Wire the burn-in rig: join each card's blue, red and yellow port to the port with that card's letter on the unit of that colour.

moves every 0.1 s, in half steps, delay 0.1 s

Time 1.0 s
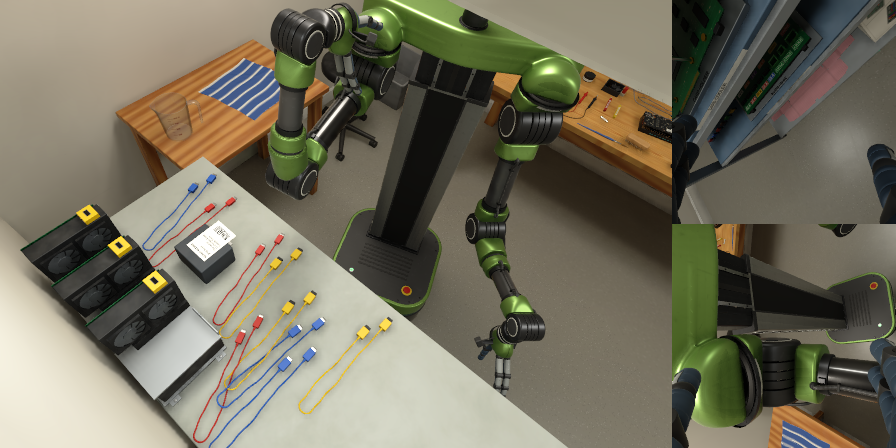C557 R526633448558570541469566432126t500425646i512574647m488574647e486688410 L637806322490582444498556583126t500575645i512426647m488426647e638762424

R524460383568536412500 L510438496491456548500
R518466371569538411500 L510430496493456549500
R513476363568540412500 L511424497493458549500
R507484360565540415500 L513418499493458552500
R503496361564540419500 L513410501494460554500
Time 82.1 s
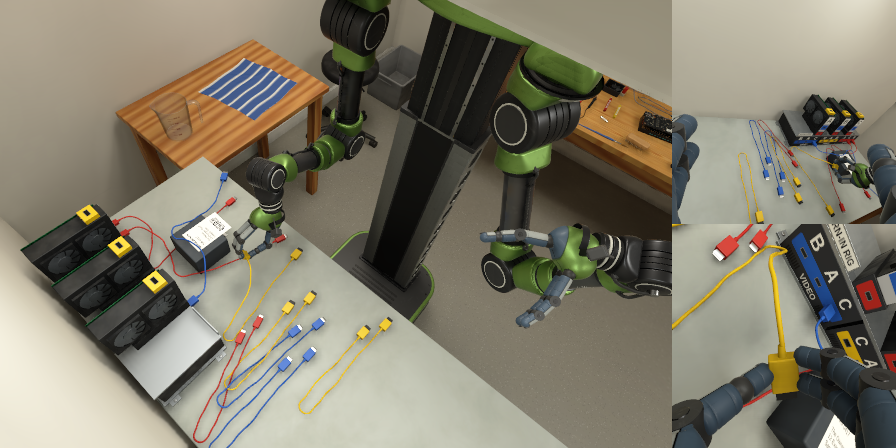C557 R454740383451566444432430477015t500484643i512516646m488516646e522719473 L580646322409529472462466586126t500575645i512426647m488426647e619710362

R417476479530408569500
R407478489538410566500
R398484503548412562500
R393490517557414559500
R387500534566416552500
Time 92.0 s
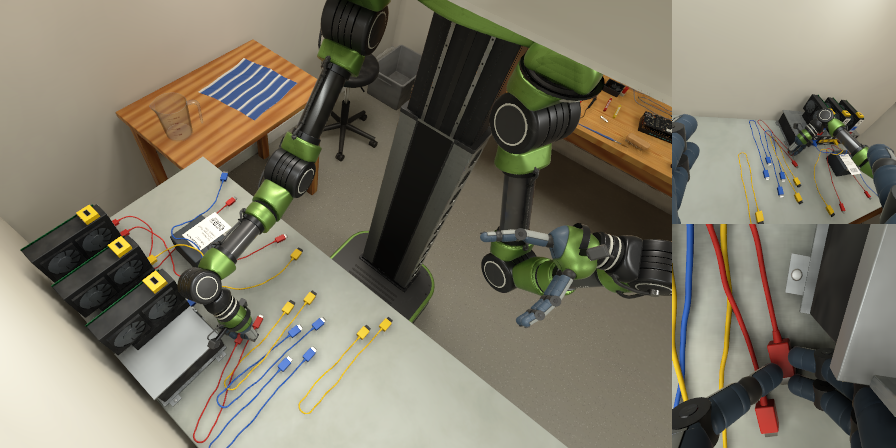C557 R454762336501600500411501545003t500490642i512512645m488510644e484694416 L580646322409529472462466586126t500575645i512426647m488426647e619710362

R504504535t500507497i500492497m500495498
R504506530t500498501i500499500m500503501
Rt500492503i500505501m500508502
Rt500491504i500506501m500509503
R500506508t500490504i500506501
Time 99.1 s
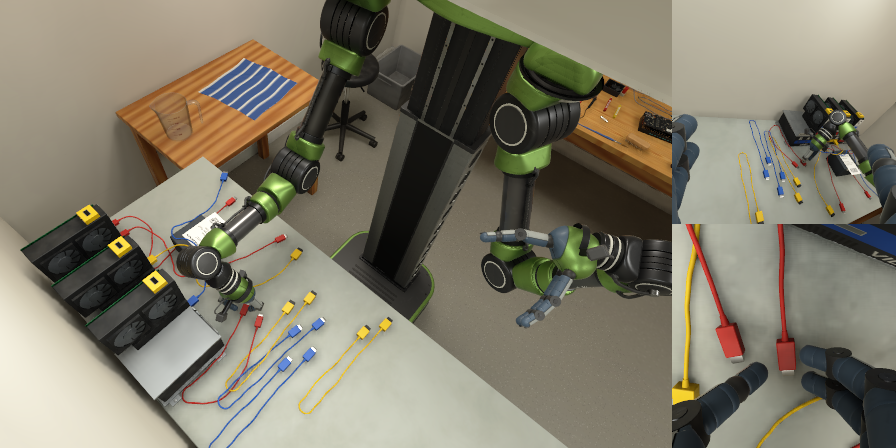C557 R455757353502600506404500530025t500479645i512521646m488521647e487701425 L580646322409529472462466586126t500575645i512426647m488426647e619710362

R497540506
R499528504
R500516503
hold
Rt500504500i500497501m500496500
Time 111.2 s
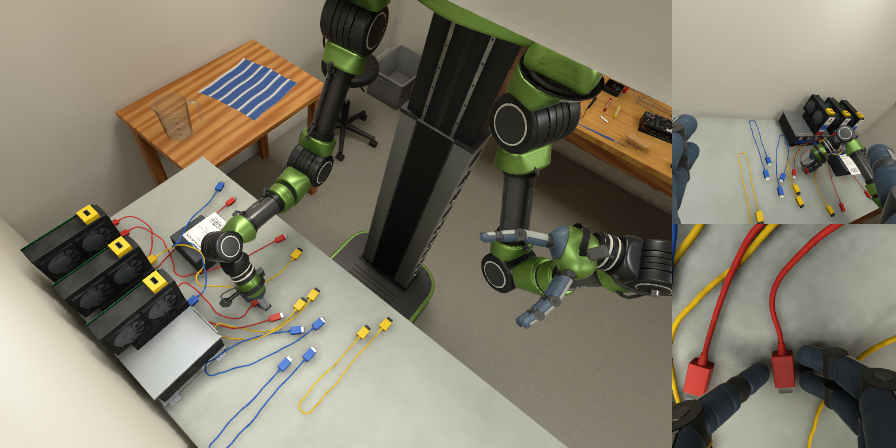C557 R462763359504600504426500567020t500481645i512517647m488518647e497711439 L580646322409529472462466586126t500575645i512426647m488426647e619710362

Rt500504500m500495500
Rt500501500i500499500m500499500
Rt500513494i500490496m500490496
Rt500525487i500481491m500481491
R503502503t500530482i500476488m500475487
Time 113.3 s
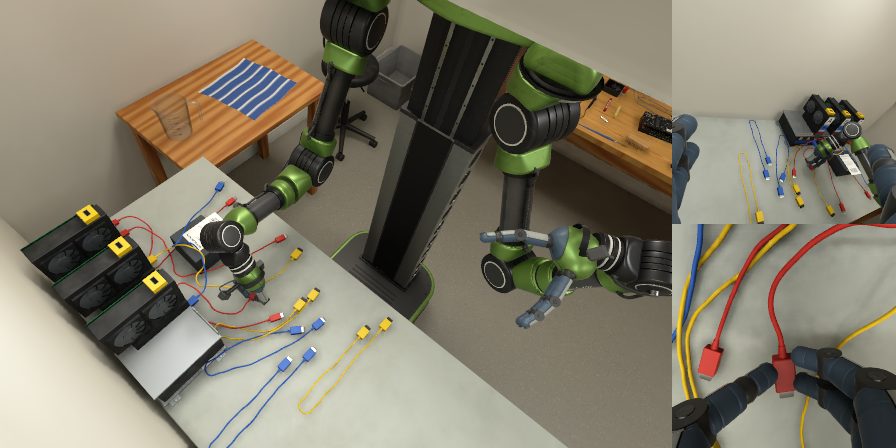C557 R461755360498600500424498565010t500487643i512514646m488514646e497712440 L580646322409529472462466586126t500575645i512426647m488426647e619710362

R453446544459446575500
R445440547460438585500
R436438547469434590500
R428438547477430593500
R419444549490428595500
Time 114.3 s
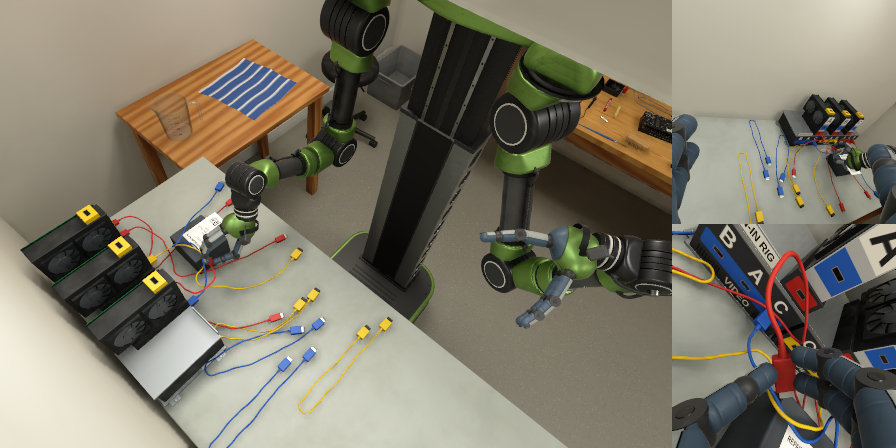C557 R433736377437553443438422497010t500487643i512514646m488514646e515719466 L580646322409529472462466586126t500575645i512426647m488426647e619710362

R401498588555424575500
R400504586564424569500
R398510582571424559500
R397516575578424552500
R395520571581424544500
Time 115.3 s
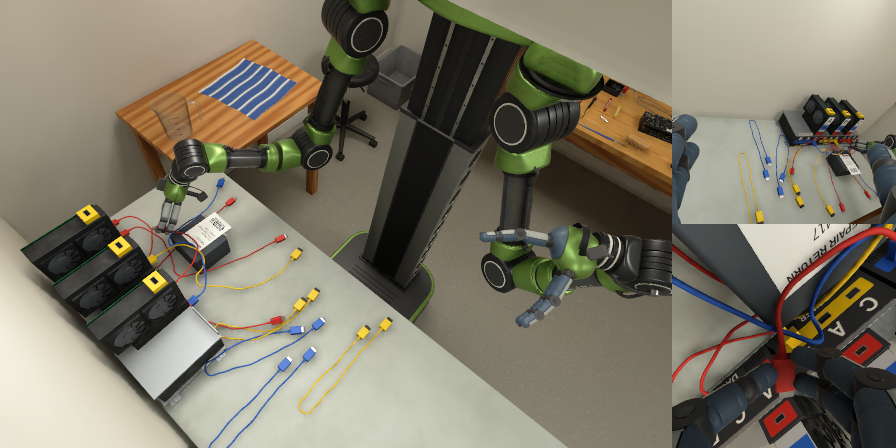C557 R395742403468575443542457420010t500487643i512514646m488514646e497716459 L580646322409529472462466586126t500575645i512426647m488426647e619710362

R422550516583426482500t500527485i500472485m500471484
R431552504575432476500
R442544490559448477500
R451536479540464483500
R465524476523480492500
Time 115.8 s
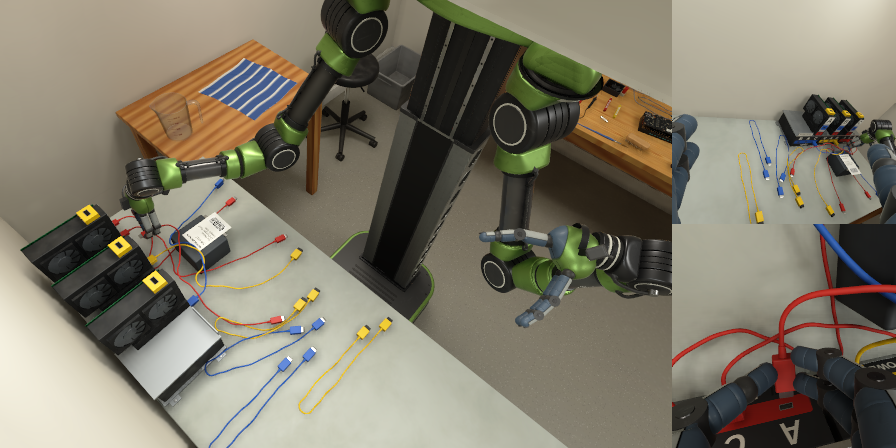C557 R381752406498598478573487433010t500486643i512514646m488514646e474704447 L580646322409529472462466586126t500575645i512426647m488426647e619710362

R477514480
R487506487
hold
hold
hold
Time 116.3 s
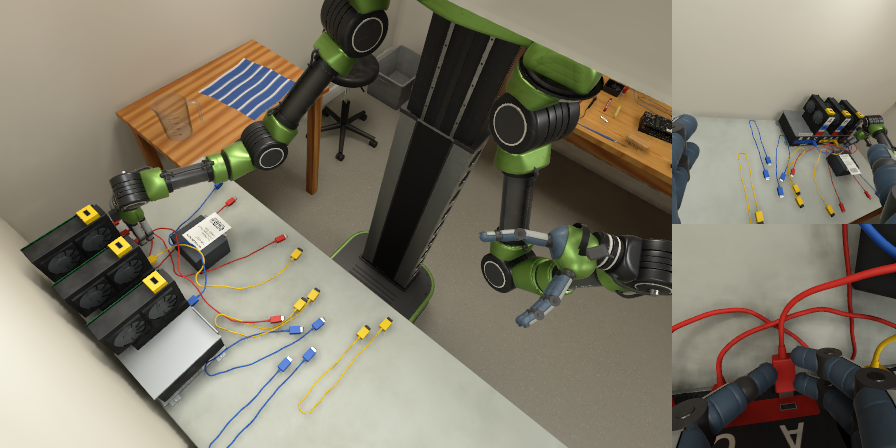C557 R377755403501599485577490437010t500486643i512514646m488514646e466697441 L580646322409529472462466586126t500575645i512426647m488426647e620710362

hold
R499498496
R493498490497500500500
R490498484
R489498486
R490502487
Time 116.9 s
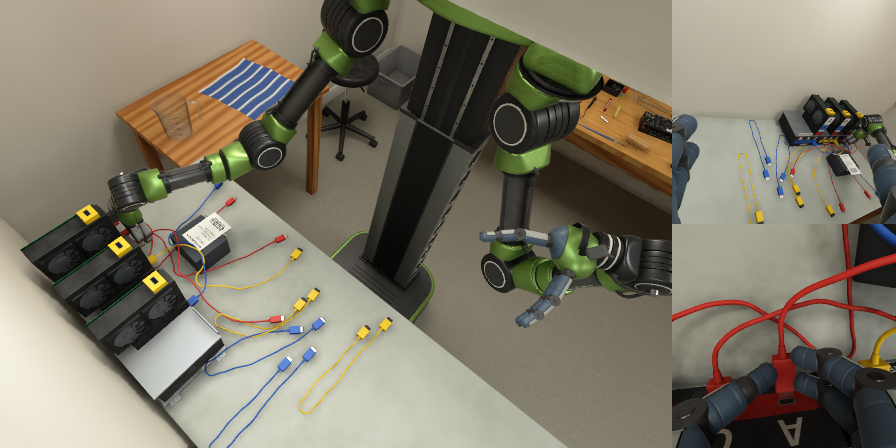C557 R376755401501599484577489437010t500486643i512514646m488514646e464696440 L580646322409529472462466586126t500575645i512426647m488426647e619710362

R492506492
R492506492
R489500489
R483500480499500501500
R475498472497500503500t500527486i500471484
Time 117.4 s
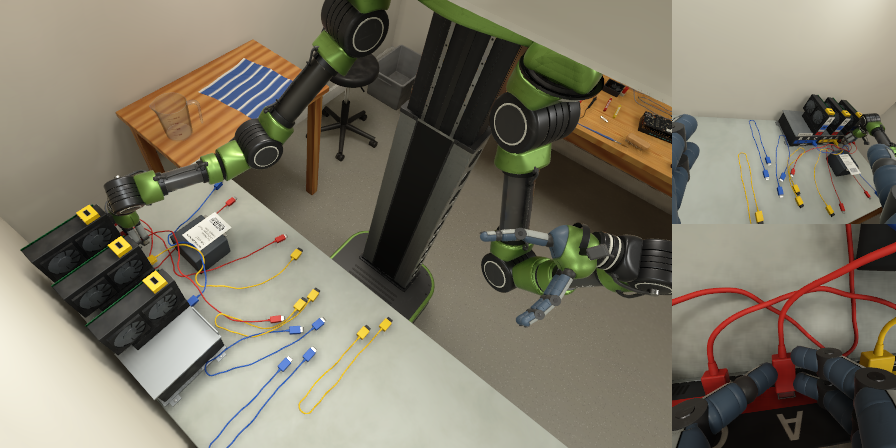C557 R375755399501599485577489437010t500486643i512514646m488514646e463694439 L580646322409529472462466586126t500575645i512426647m488426647e619710362

R476498473
Rt500530482i500474487m500474487
R493500493499500501500
R501500504500500500500
R504500507
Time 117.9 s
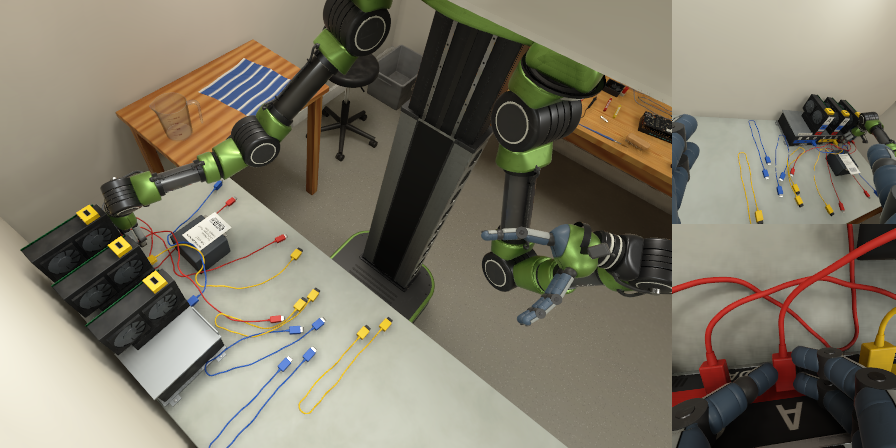C557 R374755398501599484577489437010t500487643i512514646m488514646e461691437 L580646323409529472462466586126t500575645i512426647m488426647e619710362

hold
hold
hold
hold
hold
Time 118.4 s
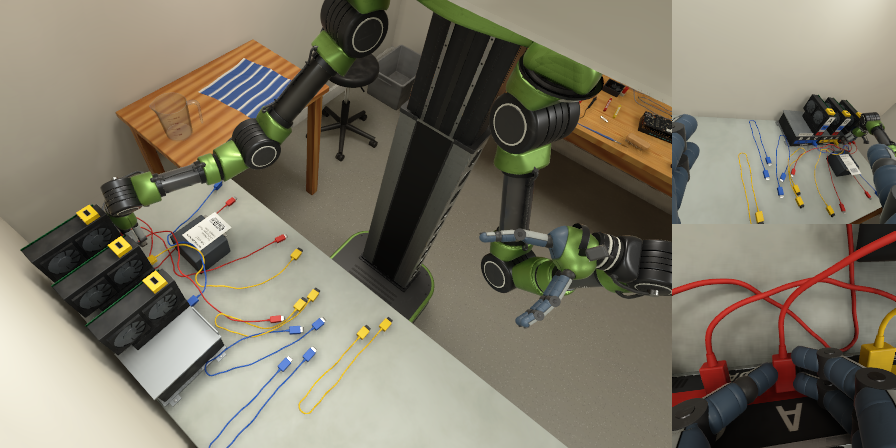C557 R374755398501599485577489437010t500487643i512514646m488514646e462692438 L580646322409529472462466586126t500575645i512426647m488426647e619710362

Rt500523488i500479491m500479491
Rt500508497i500493498m500493498
Rt500499500i500501500m500501500
Rt500498500i500502500m500502500
Rt500497500i500503500m500503500
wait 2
Ri500502500m500502500
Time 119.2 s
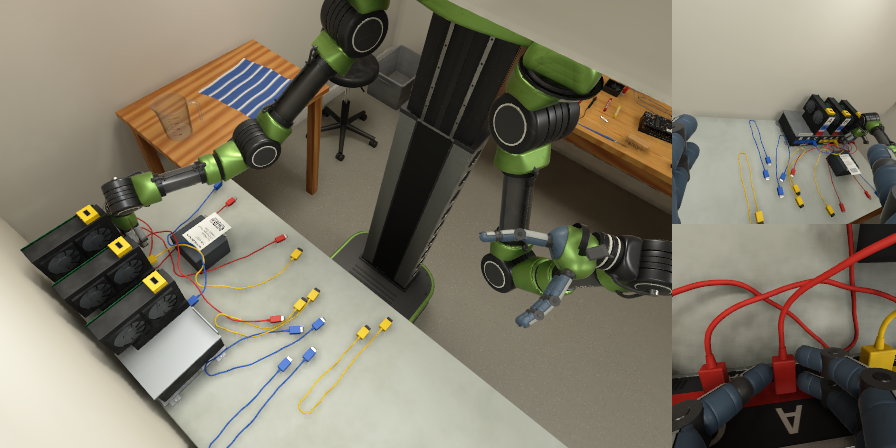C557 R374755398501599485577489437019t500482644i512518647m488518647e462693438 L580646322409529472462466586126t500575645i512426647m488426647e619710362

R501496501t500499501i500502500m500503500
R504490504t500497501i500502500
R508480508t500495502i500504500m500504500
R521462521496502501500t500495501
R537448531490508504500
R559446534475520511500t500498500
R581448527459536516500
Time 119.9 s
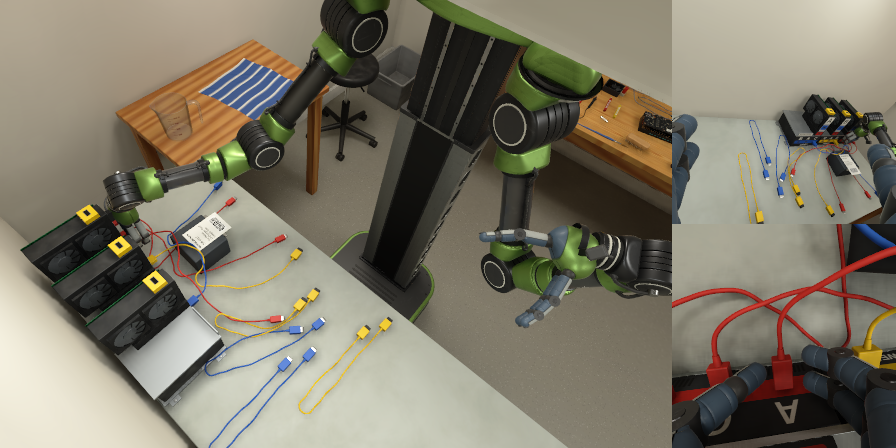C557 R376751400500599483576489436028t500477645i512522647m488522647e465696440 L580646322409530472462466586126t500575645i512426647m488426647e619710362

R600458518441552520500
R613462509428564518500
R622468500419572513500
R629468493417576504500
R634470485417578493500
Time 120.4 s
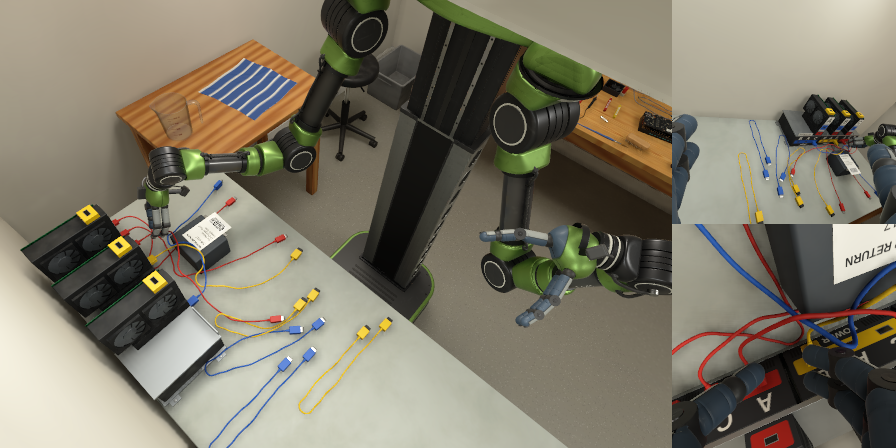C557 R395742402476583449552467421029t500476645i512523647m488522647e494715457 L580646322409529472462466586126t500575645i512426647m488426647e619710362

R641472477417578482500
R646476468419576470500
R649478459421574460500
R651482448425574450500
R651486436432572441500
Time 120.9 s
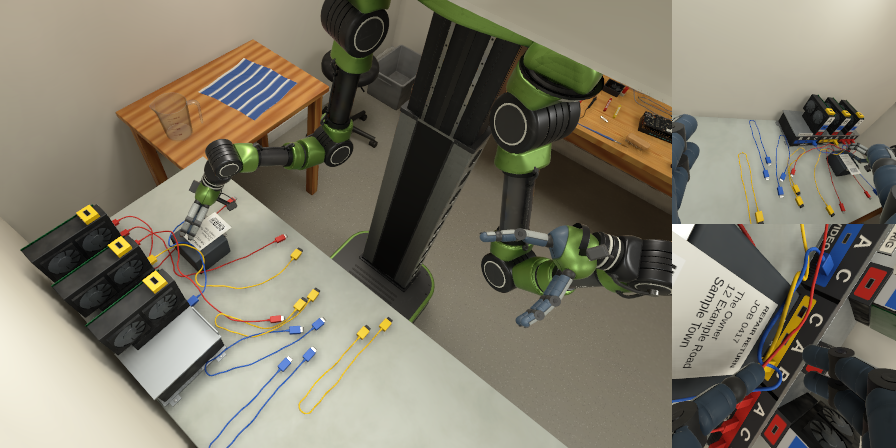C557 R419737397455557431511427433029t500476645i512523646m488522647e515719467 L580646322409529472462466586126t500575645i512426647m488426647e619710362

R653490427439570431500
R653494418446568424500
R653500410458566418500
R653504407469564412500
R651512405482564408500
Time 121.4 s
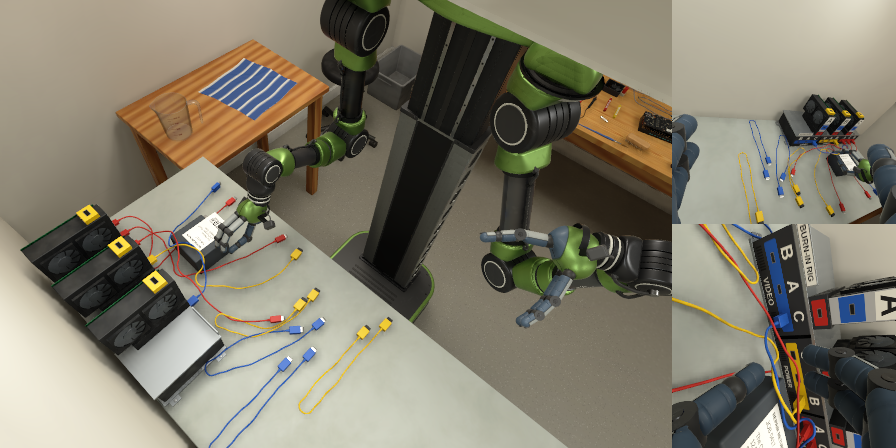C557 R450735381445553435447418478029t500476645i512523646m488522647e523719475 L580646322409529472462466586126t500575645i512426647m488426647e619710362

R647520407494562404500
R639536412510562405500
R627548421525562407500
R612560431541560411500
R598568442552558417500
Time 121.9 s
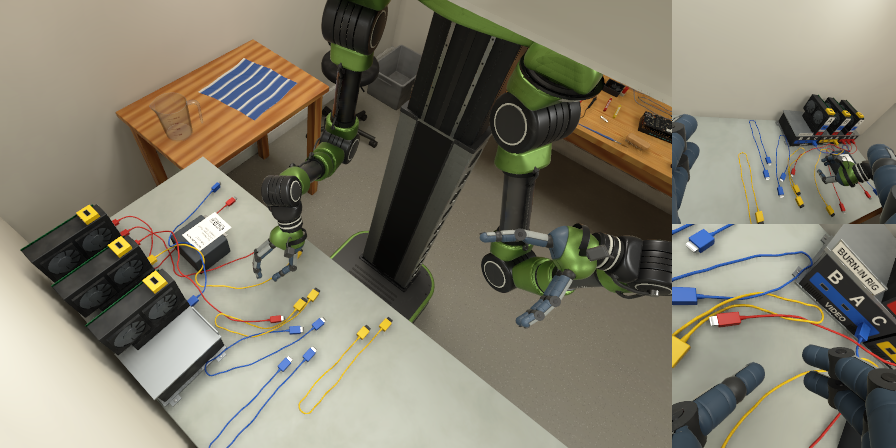C557 R476741365462582457408463511029t500476645i512523646m488522647e515719462 L580646322409529472462466586126t500575645i512426647m488426647e619710362

R581572451561554425500
R568570460565550435500
R551556472557540449500
R534538483544528462500
R520522492525516477500
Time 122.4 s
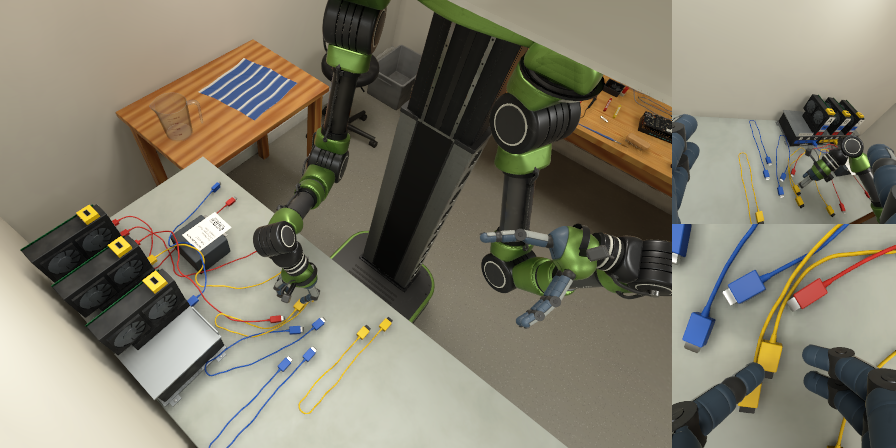C557 R490754358493600497406495534029t500476645i512523646m488522647e509715444 L580646322409529472462466586126t500575645i512426647m488426647e619710362

hold
hold
hold
hold
hold
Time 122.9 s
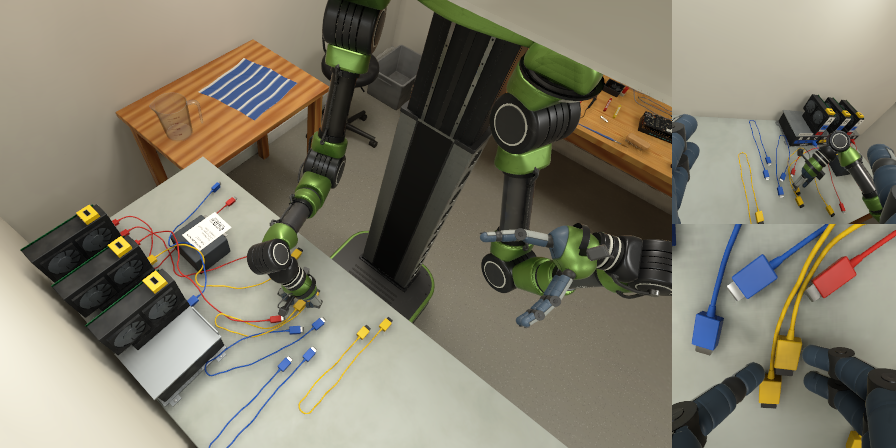C557 R493757357503600508408500540029t500476645i512523646m488522647e507713439 L580646322409529472462466586126t500575645i512426647m488426647e619710362

R496504504500518500500
R492512506499536499500
R489522508499544499500
R489530508499540499500t500502500i500498500m500498500
R492528506500528500500t500506498i500496499m500494498
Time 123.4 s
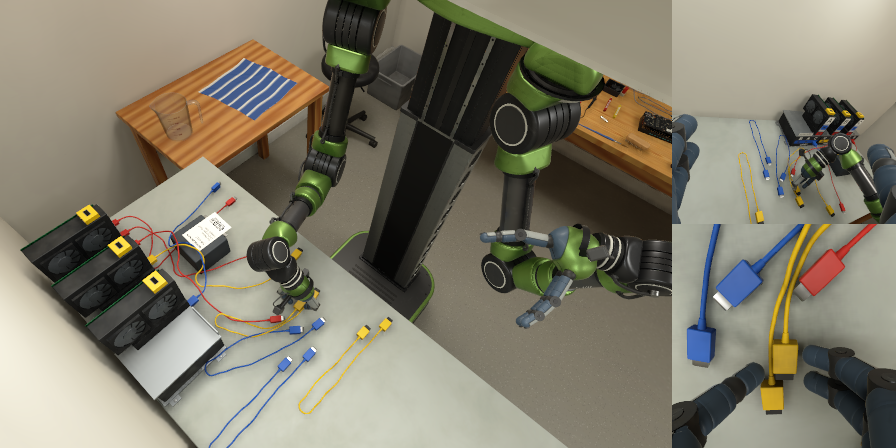C557 R492759357505600507417500556029t500477645i512522646m488522647e507714442 L580646322409529472462466586126t500575645i512426647m488426647e619710362

R493520507t500502500i500498500m500498500
R489512511t500506498i500495498m500494498
R483508517t500498501i500501500m500501500
R483510517i500501500
R486514514i500499501m500498501
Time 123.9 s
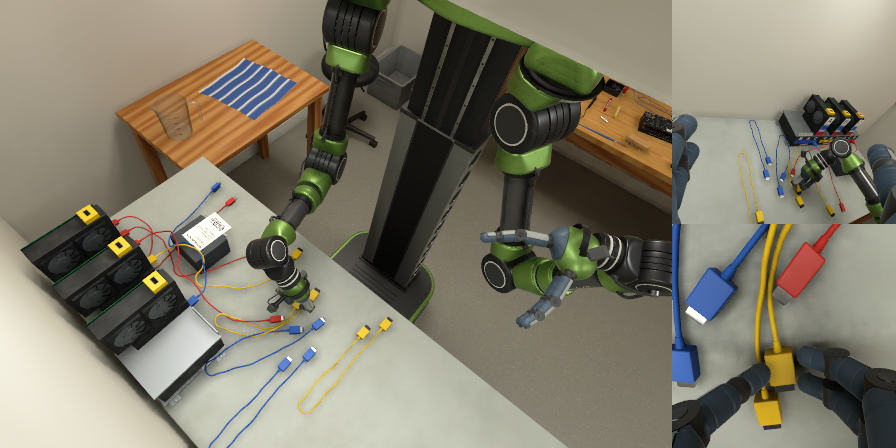C557 R490762358506600507421500561023t500479645i512520646m488518646e507715444 L580646322409529472462466586126t500575645i512426647m488426647e619710362

Rt500499501i500497501
R493514507t500499501
Ri500496500m500497500
Rt500507498i500495498m500494498
Rt500521492i500485494m500484494
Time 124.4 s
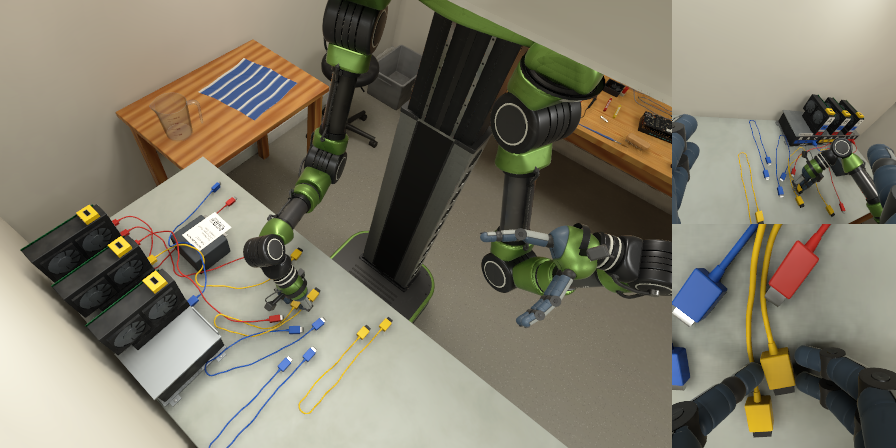C557 R489763359506600506421501561022t500476645i512515646m488515646e507715445 L580646322409529472462466586126t500575645i512426647m488426647e619710362

Rt500533483i500477489m500476488
Rt500534482i500477489m500474487
R499504504t500532483
R499496504
R499488504
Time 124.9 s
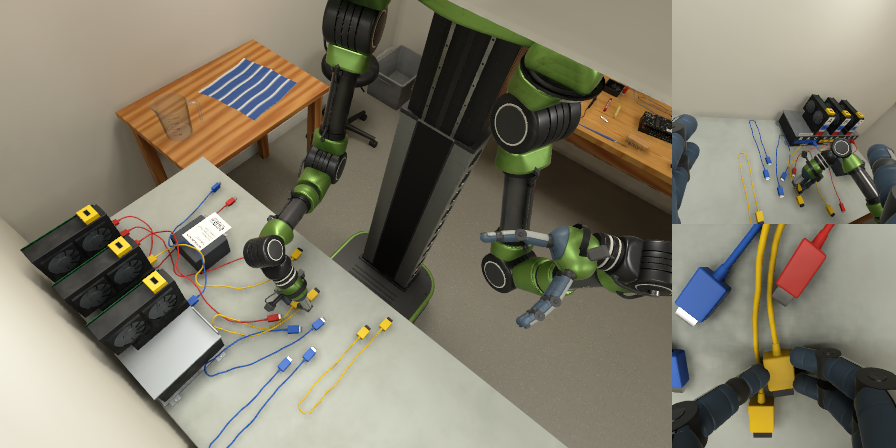C557 R488763359506600507421501561015t500481643i512513645m488513646e507715444 L580646322409529472462466586126t500575645i512426647m488426647e619710362

R499476504
R500464503
R501456501
R501458501
R500468503
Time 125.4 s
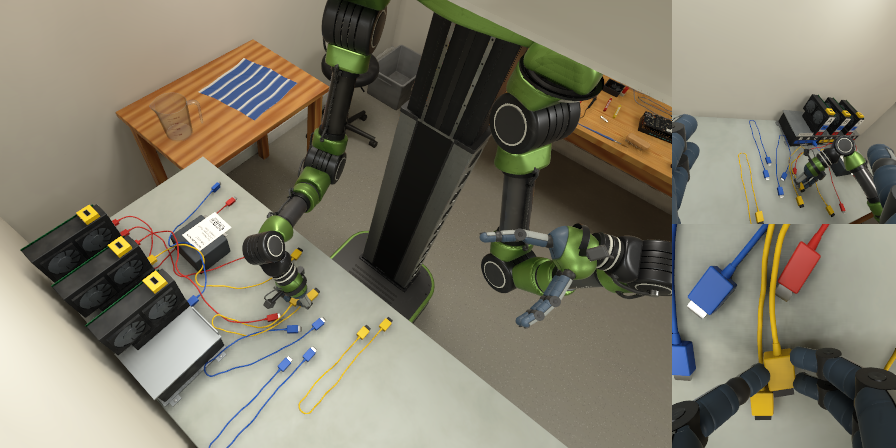C557 R488758359505600507421500561015t500481643i512513645m488514646e507715444 L580646322409529472462466586126t500575645i512426647m488426647e619710362

hold
hold
hold
hold
R497496503493490507500
R494492506486480517500
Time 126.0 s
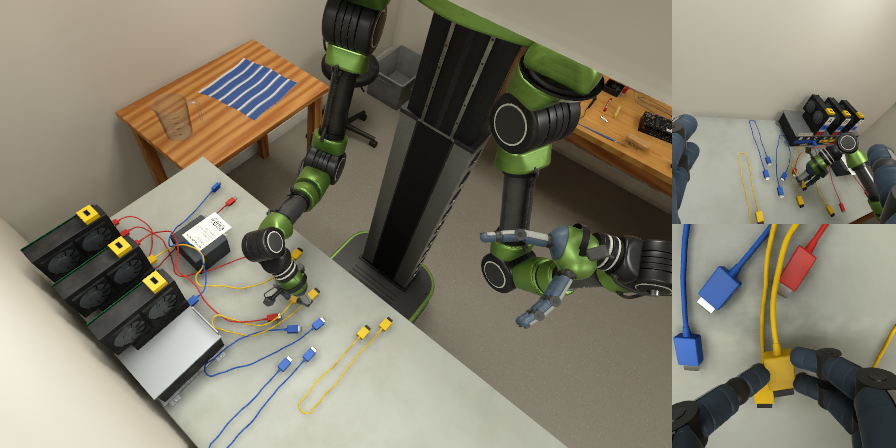C557 R488756359505600507421500561015t500481643i512513645m488514646e507715444 L580646322409529472462466586126t500575645i512426647m488426647e619710362

R489486508476462533500
R482480513466446548500
R476478516460432559500
R469476517459424566500
R463474517463418571500
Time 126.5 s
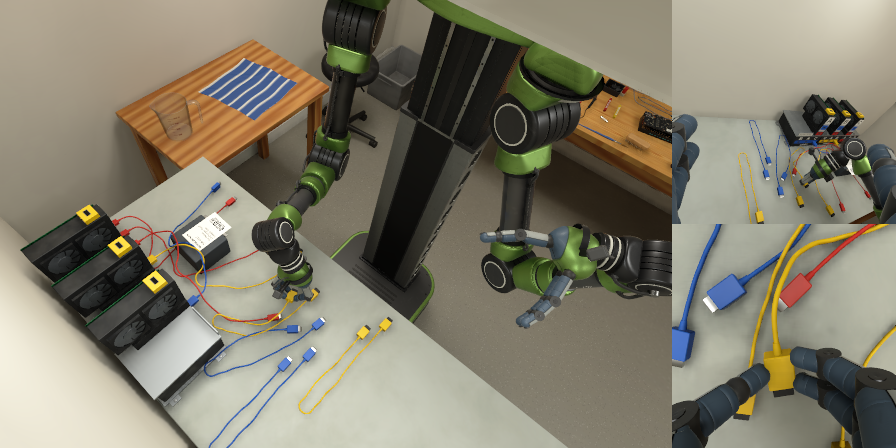C557 R485753360481597487408487537015t500481643i512513645m488514646e512717453 L580646322409529472462466586126t500575645i512426647m488426647e619710362

R458474517469414574500
R453476516476412575500
R449478514483410574500
R443480514491408574500
R438480514500408574500
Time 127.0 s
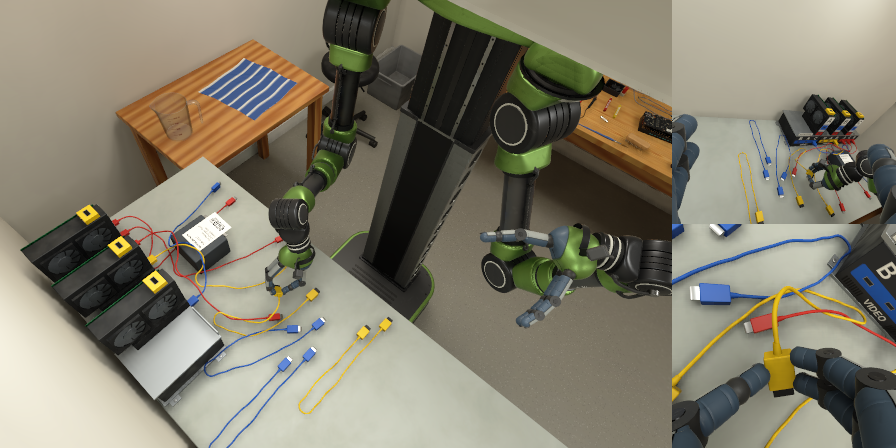C557 R477749362458579455413451496015t500481643i512513645m488514646e516719464 L580646322409529472462466586126t500575645i512426647m488426647e619710362

R432482514508406574500
R428482513514406574500
R424482514521406569500
R419482513528408568500
R414480513537408565500
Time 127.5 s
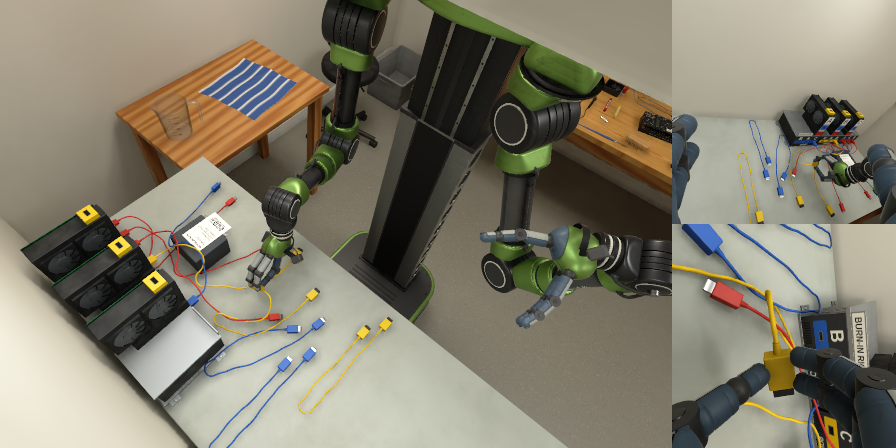C557 R464745363460560431461421453015t500481643i512513645m488514646e518719467 L580646322409529472462466586126t500575645i512426647m488426647e619710362

R407480514542410562500
R400480516552412558500
R393480520559414554500
R383482530566416547500
R374484541574420540500
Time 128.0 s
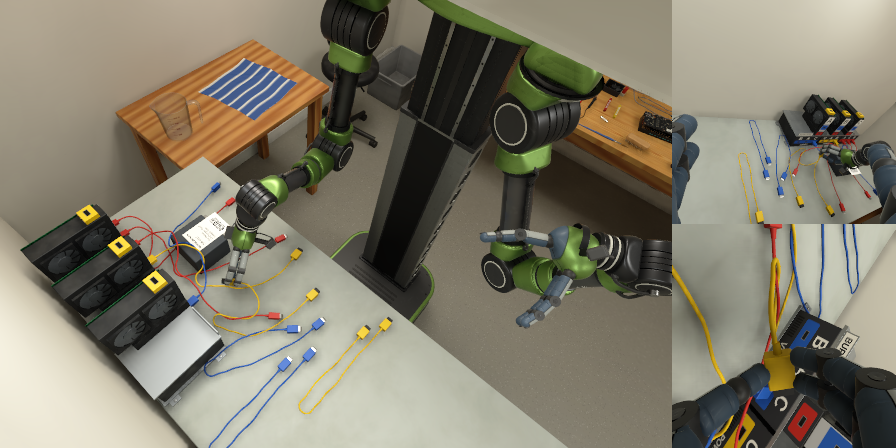C557 R444741366479570431534439428015t500481643i512513645m488514646e509718456 L580646322409529472462466586126t500575645i512426647m488426647e619710362

R364490557579428528500
R359496568581438518500
R351504569578452504500
R353512562569468493500
R370526542554482486500
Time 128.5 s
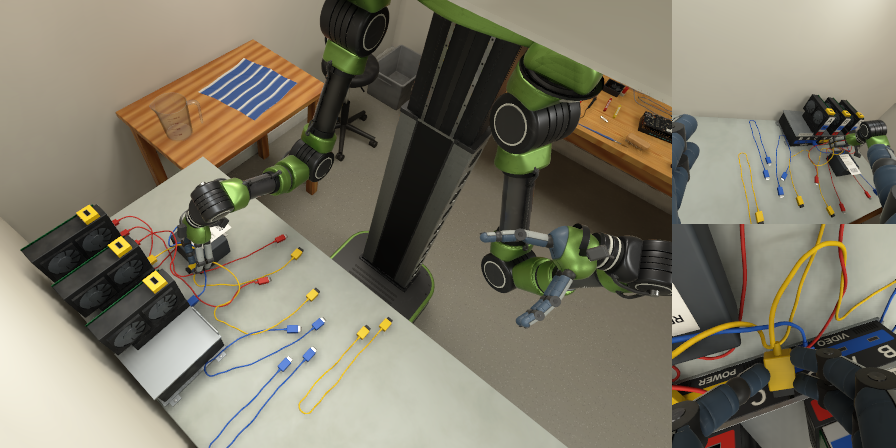C557 R421741375490592462570479432015t500481643i512513645m488514646e495712445 L580646322409529472462466586126t500575645i512426647m488426647e619710362

R395540523537492486500
R432554508521496490500
R463562503
R484556501504500499500
R496544501
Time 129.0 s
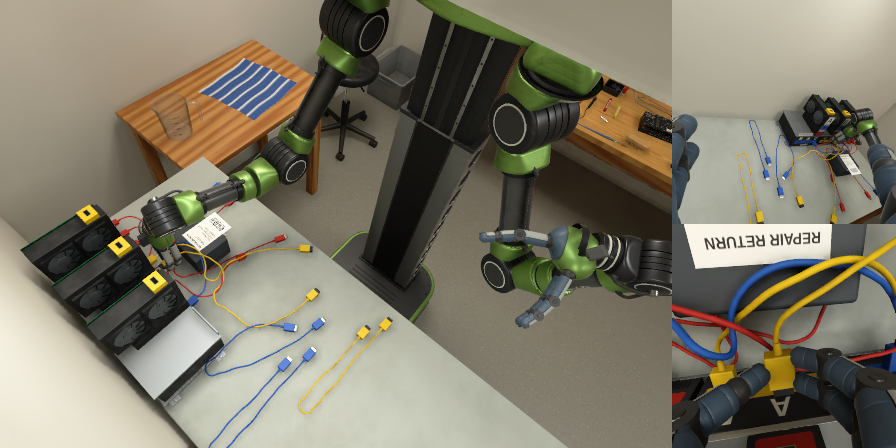C557 R402748380500599486574491434015t500481643i512513645m488514646e479702434 L580646322409529472462466586126t500575645i512426647m488426647e619710362

R497526500
R499514501
hold
hold
hold
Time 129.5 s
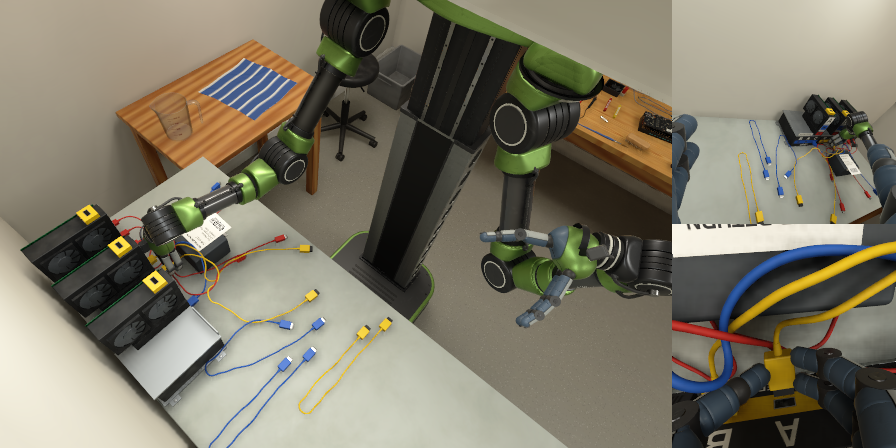C557 R401754380500599487574491434015t500481643i512513645m488514646e479702434 L580646322409529472462466586126t500575645i512426647m488426647e619710362

hold
hold
hold
hold
R496498496500502500500
R492496492499504501500
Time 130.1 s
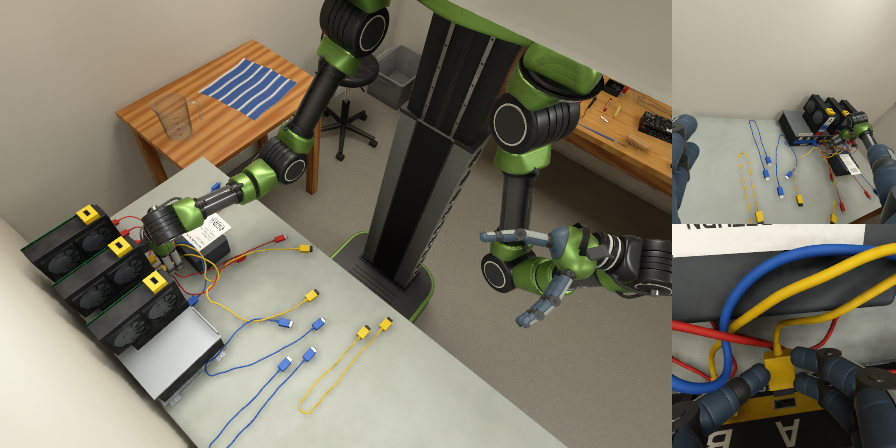C557 R401754380500599487574491434015t500481643i512513645m488514646e479702434 L580646322409529472462466586126t500575645i512426647m488426647e619710362

R487496487
R487498487
R489504489
R493508493
R490506493
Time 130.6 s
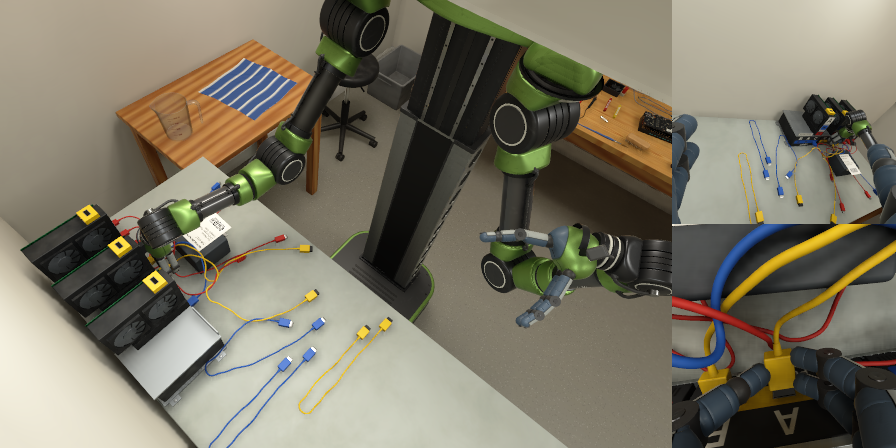C557 R400754378499599486573491432015t500481643i512513645m488514646e477700432 L580646322409529472462466586126t500575645i512426647m488426647e619710362

R489502489
R480500480497500500500
R473500473496500501500
R473500473
R479498479
